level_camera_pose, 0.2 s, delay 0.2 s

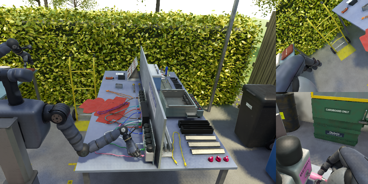R 58 1009 972, 58 82 5, 9 1 -100, 1, tips 15 35 124, 16 58 125, 7 46 62, -10 43 55, -22 42 50. L -853 493 1373, 0 100 0, 6 0 -100, 96, tips 15 12 123, 21 -106 124, 4 -106 125, -13 -107 122, -28 -104 102. Base. Camera 1081, 2 45 89, 100 -4 0
R514752493558582505509501400001t500500500i500500500m500500500r500500500l500500500 L287623593500600500506500400096t500500500i500500500m500500500r500500500l500500500 B500500500

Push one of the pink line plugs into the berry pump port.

R516752493558581506509501400000t502524489i504477489l500500501
